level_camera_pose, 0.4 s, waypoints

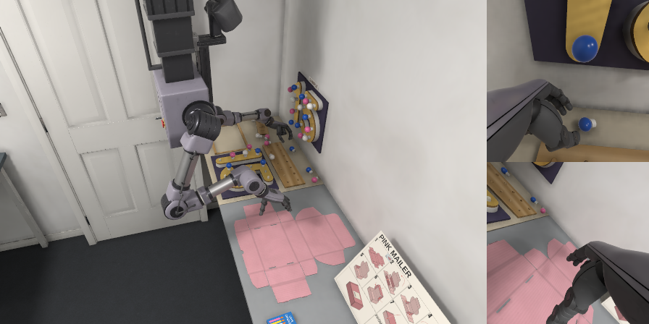R 113 1118 1041, 4 99 -11, 92 0 39, 96, tips 15 -12 123, 26 105 124, 5 106 125, -16 106 122, -40 102 103. L 243 1219 1716, 35 79 -51, -82 -1 -58, 40, tips 15 -19 124, 23 -74 125, 5 -74 126, -11 -40 66, -27 -37 59. Base. Camera 2082, -1 63 78, 100 2 0
R528779510504599489592500539096t500500500i500500500m500500500r500500500l500500500 L561805679535579449418499442040t500500500i500500500m500500500r500500500l500500500 B500500500

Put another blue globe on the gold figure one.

L567813673541576449421501439040t500499500i500501500m500501500r500500499
